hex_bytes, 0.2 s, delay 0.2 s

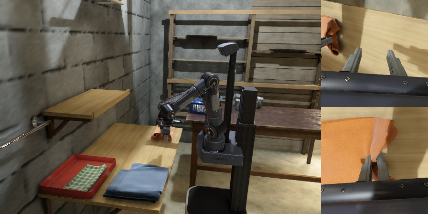R 26 722 1803, 0 100 1, -13 1 -99, 10. L 52 640 1553, -3 90 43, -13 42 -90, 50. Base. Camera 770, 1 27 96, 100 -2 0

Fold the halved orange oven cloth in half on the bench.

80375875B76A80181BF448008008008008008008B1800800800
